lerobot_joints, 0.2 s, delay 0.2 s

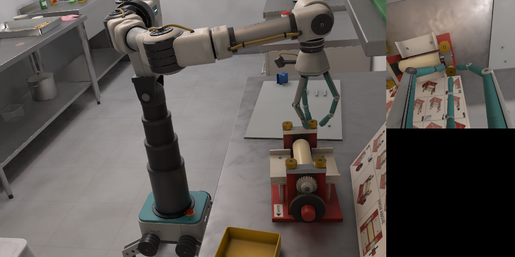R joints 96 57 -88 68 -90 96 140, 608 -409 174, 0 0 -100, 63 78 0, 33, tips 0 -23 199, 20 11 199, -20 12 199. Torso joints 385. Base. Camera 590 -1459 727, -26 85 -46, 97 22 -13
{"j1.pos": 95.6, "j2.pos": 56.8, "j3.pos": -88.3, "j4.pos": 68.2, "j5.pos": -90.2, "j6.pos": 95.7, "j7.pos": 140.5, "grip.pos": 19, "thumb_x.pos": 0.0, "thumb_y.pos": -23.3, "thumb_z.pos": 199.2, "index_x.pos": 19.7, "index_y.pos": 11.3, "index_z.pos": 199.4, "middle_x.pos": -20.0, "middle_y.pos": 11.7, "middle_z.pos": 199.4, "t1.pos": 384.6, "forward.pos": 0.0, "left.pos": 0.0, "turn_left.pos": 0.0}

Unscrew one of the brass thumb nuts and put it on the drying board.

{"j1.pos": 95.5, "j2.pos": 56.7, "j3.pos": -87.9, "j4.pos": 68.1, "j5.pos": -90.3, "j6.pos": 95.9, "j7.pos": 154.9, "grip.pos": 5, "thumb_x.pos": 0.0, "thumb_y.pos": -16.0, "thumb_z.pos": 199.1, "index_x.pos": 13.1, "index_y.pos": 7.8, "index_z.pos": 199.5, "middle_x.pos": -13.0, "middle_y.pos": 7.5, "middle_z.pos": 199.4, "t1.pos": 384.6, "forward.pos": 0.1, "left.pos": 0.0, "turn_left.pos": 0.0}
